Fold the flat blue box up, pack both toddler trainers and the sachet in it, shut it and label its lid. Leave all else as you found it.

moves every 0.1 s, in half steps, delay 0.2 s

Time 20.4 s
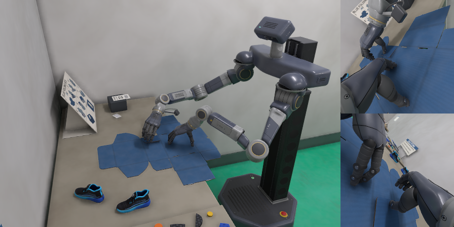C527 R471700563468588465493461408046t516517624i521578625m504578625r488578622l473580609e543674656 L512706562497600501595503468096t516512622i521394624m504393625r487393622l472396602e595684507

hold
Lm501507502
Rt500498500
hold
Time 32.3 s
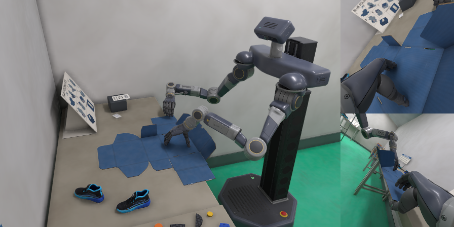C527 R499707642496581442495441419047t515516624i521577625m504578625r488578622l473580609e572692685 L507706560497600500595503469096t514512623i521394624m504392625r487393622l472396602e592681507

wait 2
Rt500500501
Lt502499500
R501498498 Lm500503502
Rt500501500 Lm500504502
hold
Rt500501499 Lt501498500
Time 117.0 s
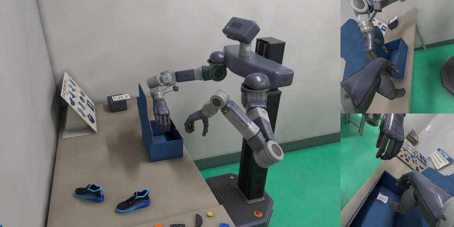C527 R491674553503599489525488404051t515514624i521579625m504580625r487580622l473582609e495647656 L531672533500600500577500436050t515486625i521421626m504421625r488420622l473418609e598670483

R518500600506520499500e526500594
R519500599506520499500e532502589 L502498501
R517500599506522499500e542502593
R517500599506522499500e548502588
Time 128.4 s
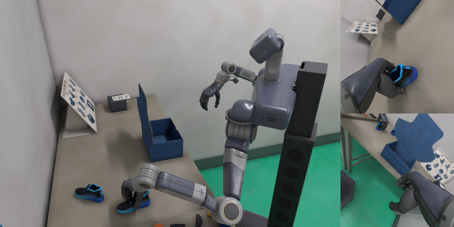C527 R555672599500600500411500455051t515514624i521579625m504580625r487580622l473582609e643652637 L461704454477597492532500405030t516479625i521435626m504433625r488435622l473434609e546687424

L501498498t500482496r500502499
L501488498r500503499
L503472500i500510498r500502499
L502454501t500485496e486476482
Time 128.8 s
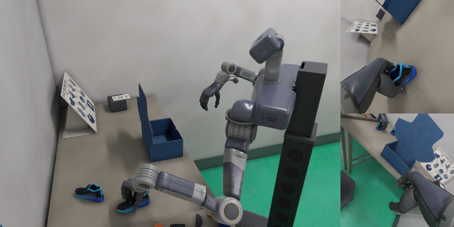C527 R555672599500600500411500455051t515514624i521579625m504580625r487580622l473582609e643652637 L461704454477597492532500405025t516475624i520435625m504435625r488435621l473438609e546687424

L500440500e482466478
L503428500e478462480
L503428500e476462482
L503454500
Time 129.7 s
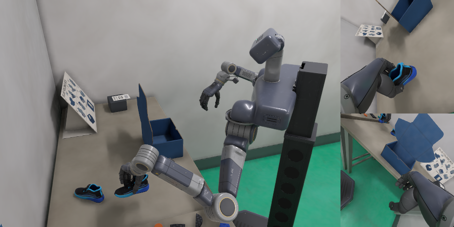C527 R555672599500600500411500455051t515514624i521579625m504580625r487580622l473582609e643652637 L461685454477597492532500405024t516474624i521436625m504435625r488436621l473438609e540677419

L501500498t500484496i500511497m500506499r500501500l500502500
hold
L503500500
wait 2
L513464523500498500500
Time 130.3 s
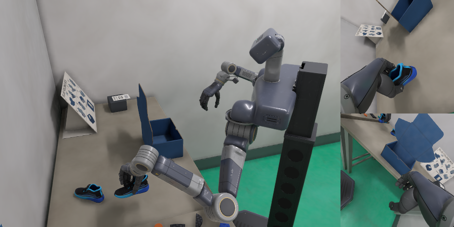C527 R555672599500600500411500455051t515514624i521579625m504580625r487580622l473582609e643652637 L461685454477597492532500405023t515474624i521437625m503436625r487435621l473440609e540677419

L526428545500496500500
L532416553
L534416551500496500500e470456489
L534416551500496500500e467448490
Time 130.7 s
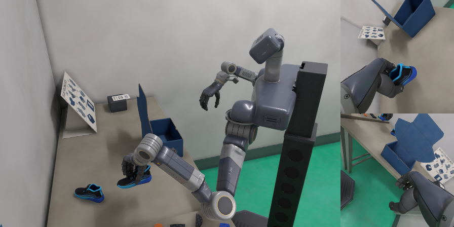C527 R555672599500600500411500455051t515514624i521579625m504580625r487580622l473582609e643652637 L465675460477597492534500406023t515474624i521437625m503436625r487436621l473440609e537675418

L531418552500496500500e462444493
L532420553e461444498
L534422557500498500500e466428494
L539432561500496500500e477420490
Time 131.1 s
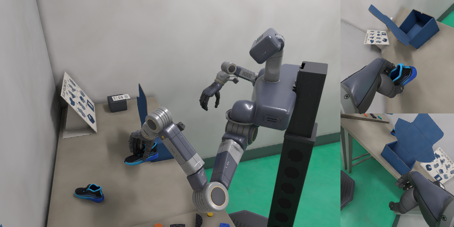C527 R555672599500600500411500455051t515514624i521579625m504580625r487580622l473582609e643652637 L472657472477597491536499407023t515474624i521437625m503436625r487436621l473440609e530664416

L547444567501496498500e476432499
L554458575503496500500e469442514
L557472577502496501500e467452520
L558488578500496500500e464458523
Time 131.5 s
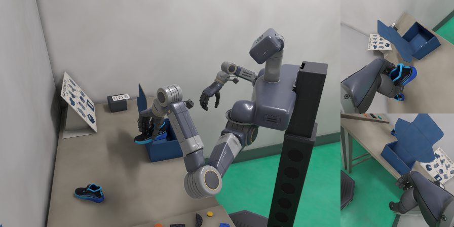C527 R555672599500600500411500455051t515514624i521579625m504580625r487580622l473582609e643652637 L481643486478597490539500408023t515474624i521437625m503436625r487436621l473440609e523647415

L559498581e462456529
L553506585501498498500e459456536
L542514589e454458546
L526526591502502501500
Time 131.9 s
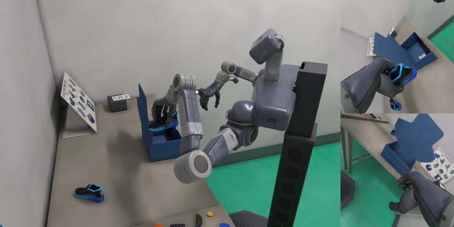C527 R555672599500600500411500455051t515514624i521579625m504580625r487580622l473582609e643652637 L493641504478597489541500409023t515474624i521437625m503436625r487436621l473440609e516637421

L511534590502506501500
L495542588501508498500e453502567
L485546585501508498500e456516570
L479550582502508501500
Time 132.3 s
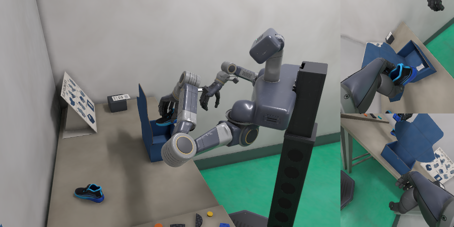C527 R555672599500600500411500455051t515514624i521579625m504580625r487580622l473582609e643652637 L498648524477597490539500408023t515474624i521437625m503436625r487436621l473440609e505629433

L477550581502508501500t502484496m501505498
L477550581502510501500
L475550582502510501500
L472546582502508501500
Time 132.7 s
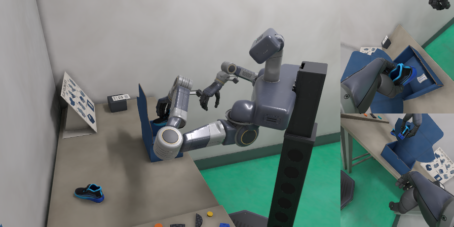C527 R555672599500600500411500455051t515514624i521579625m504580625r487580622l473582609e643652637 L494659543477597492533499405023t515474624i521437625m504436625r487436621l473440609e497632448

L467542581500506500500e483516568
L459534582500504500500e489508570
L454524576502502501500
L469522547
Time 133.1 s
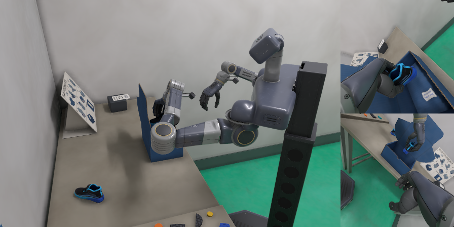C527 R555672599500600500411500455051t515514624i521579625m504580625r487580622l473582609e643652637 L487669562477597492527499404023t515475624i521437625m504436625r487436621l473440609e492637464

L487526513
L495538496
L498550493
L498556496e502528494
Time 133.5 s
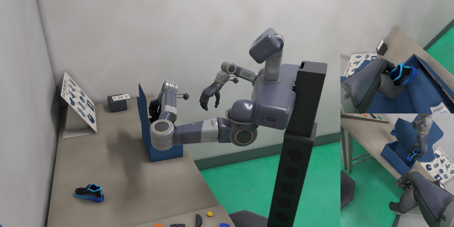C527 R555672599500600500411500455051t515514624i521579625m504580625r487580622l473582609e643652637 L482674571477597493527500404023t515475624i521437625m504436625r487436621l473440609e491639473

L497558498
L498556496
L498554496
L500556497
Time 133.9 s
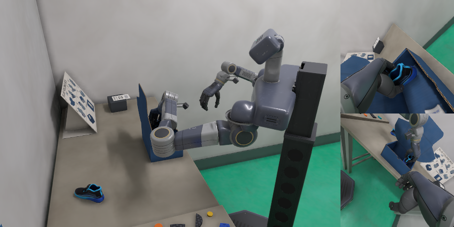C527 R555672599500600500411500455051t515514624i521579625m504580625r487580622l473582609e643652637 L481687571477597493527500404023t515475624i521437625m504436625r487436621l473440609e492646471

L500554497e505524496
L500542497
L501530498
L501518498
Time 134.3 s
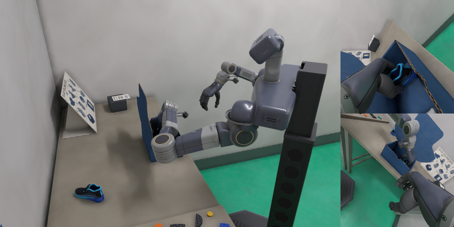C527 R555672599500600500411500455051t515514624i521579625m504580625r487580622l473582609e643652637 L481699570477597493527500404023t515475624i521437625m504436625r487436621l473440609e493652470

L501510498
hold
hold
L502498497t501488497i499507498m500504498
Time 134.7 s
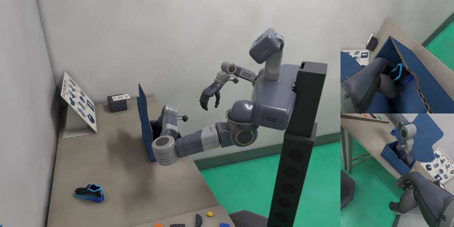C527 R555672599500600500411500455051t515514624i521579625m504580625r487580622l473582609e643652637 L481703570477597493527500404023t515475624i521437625m504436625r487436621l473440609e493655470

L502498494t500496499i500502499m500501499
L503496492t500501500i500499500m500499500r500499500l500499500
L503488492t500502500i500498500m500498500r500497500l500497500
L503452490t500503500i500497500m500497500r500496500l500496500
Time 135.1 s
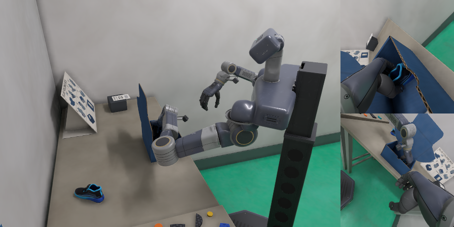C527 R555672599500600500411500455051t515514624i521579625m504580625r487580622l473582609e643652637 L481703570477597493527500404024t515475624i521436625m504436625r487436621l473440609e494655470

L504414488t500503500i500496500m500496500r500495500l500495500e492456494
L507398488t500512500i500487500m500487500r500488500l500483500e491444495
L508398483i500486500m500486500r500488500l500482500e493444492
L511402473t500507500r500489500l500485500e497450488
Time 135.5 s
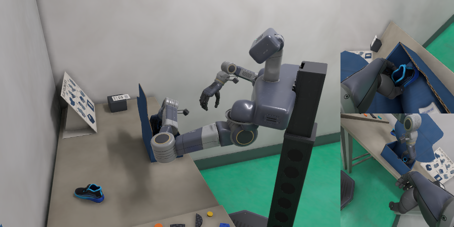C527 R555672599500600500411500455051t515514624i521579625m504580625r487580622l473582609e643652637 L482693568477597494527500404030t515478624i521433625m504433625r487432621l473436609e493650468

L515410461500498500500l500493499e500452480
L523426442500494500500
L527440422500492500500
L532448413500492500500
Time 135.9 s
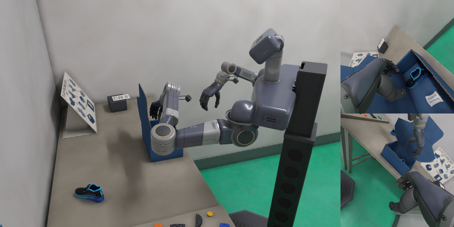C527 R555672599500600500411500455051t515514624i521579625m504580625r487580622l473582609e643652637 L484670561476597494528500404054t515488624i521419625m504419625r487418621l473417609e492639465

L532450413498492499500
L531450415498492499500e525476436
L531450415498492499500
L530450412498492499500
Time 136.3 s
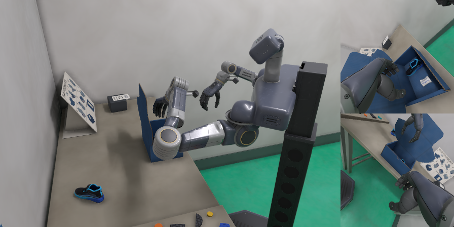C527 R555672599500600500411500455051t515514624i521579625m504580625r487580622l473582609e643652637 L491658543477597492534500406054t515488624i521419625m504419625r487418621l473416609e496634451

L528452412500492500500
L517454409
L507460407497498500500
L488468405498504503500e548530438
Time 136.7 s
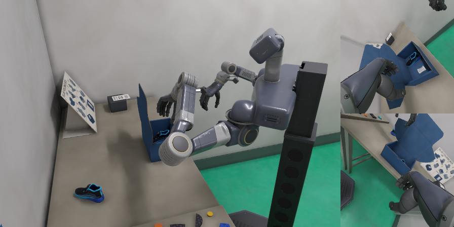C527 R555672599500600500411500455051t515514624i521579625m504580625r487580622l473582609e643652637 L497647524476597491539501408054t515488624i521419625m504419625r487418621l473416609e503631437

L470478405498510503500e551542441
L453488408496514505500e547550453
L443496413497518508500
L437506421497520508500
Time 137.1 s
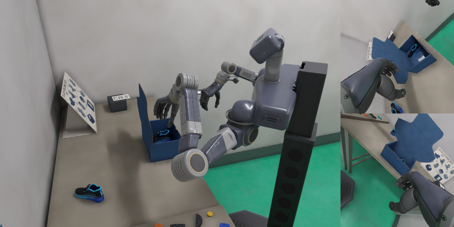C527 R555672599500600500411500455051t515514624i521579625m504580625r487580622l473582609e643652637 L493641503474596491534500406054t515488624i521419625m504419625r487418621l473416609e513637423

L432514427497520508500
L428524436497520508500e518540494
L422534447497520510500e513534500
L419544460497520510500
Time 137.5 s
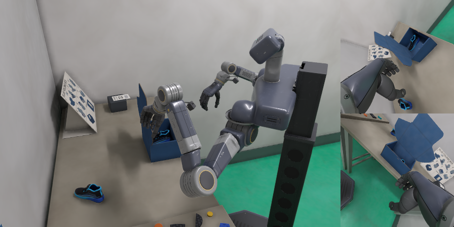C527 R555672599500600500411500455051t515514624i521579625m504580625r487580622l473582609e643652637 L478643486467594494520500402054t515488624i521419625m504419625r487418621l473416609e520649418

L419552470495520509500
L419554477495520509500
L420554479495520509500
L420554479497518510500
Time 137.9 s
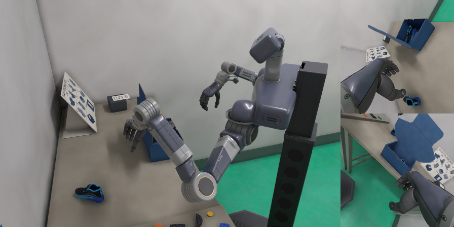C527 R555672599500600500411500455051t515514624i521579625m504580625r487580622l473582609e643652637 L459653478461592497504499400054t515488624i521419625m504419625r487418621l473416609e521657420

L420556479498518509500
L419556480498520509500e476498522
L421556481495520509500
L420552479495518509500
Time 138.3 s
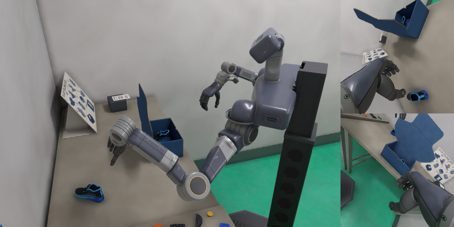C527 R555672599500600500411500455051t515514624i521579625m504580625r487580622l473582609e643652637 L440666473456590502490497401054t515488624i521419625m504419625r487418621l473416609e517660425

L420552479498518509500
L426550481498518509500
L432546483497516508500
L451532488497512508500
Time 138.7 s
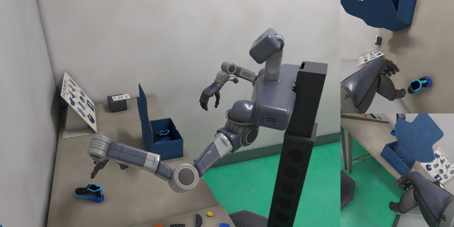C527 R555672599500600500411500455051t515514624i521579625m504580625r487580622l473582609e643652637 L422679469451587507476494403054t515488624i521419625m504419625r487418621l473416609e509657432

L479512494
hold
hold
hold
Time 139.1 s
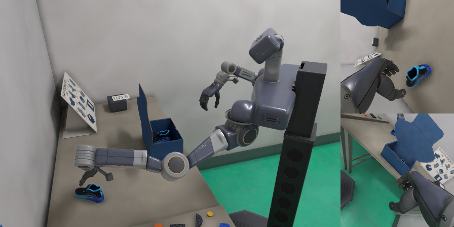C527 R554672599500600500411500455051t515514624i521579625m504580625r487580622l473582609e643652637 L413685467449585510469492405054t515488624i521419625m504419625r487418621l473416609e502652441

hold
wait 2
L504496501
hold
hold
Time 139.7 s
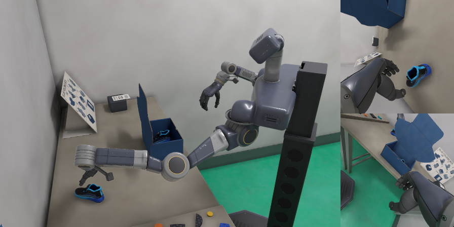C527 R555672599500600500411500455051t515514624i521579625m504580625r487580622l473582609e643652637 L413684467449585509469492405054t515488624i521419625m504419625r487418621l473416609e502652441

hold
L503518500t500507500i500492500m500493500r500493500l500495500
L503538500500498500500
L501544498
L501542498
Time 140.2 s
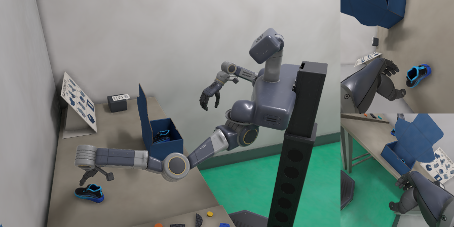C527 R555672599500600500411500455051t515514624i521579625m504580625r487580622l473582609e643652637 L413686467449585509469492405056t515489624i521418625m504418625r487417621l473415609e502653440

L502542501
L503544502
L503544500
L503540500
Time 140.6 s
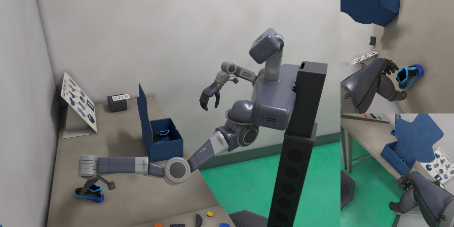C527 R555672599500600500411500455051t515514624i521579625m504580625r487580622l473582609e643652637 L413696467449585509470492405068t515494624i521411625m504412625r487411621l473411609e503658441

L503522500
L503506500
hold
hold
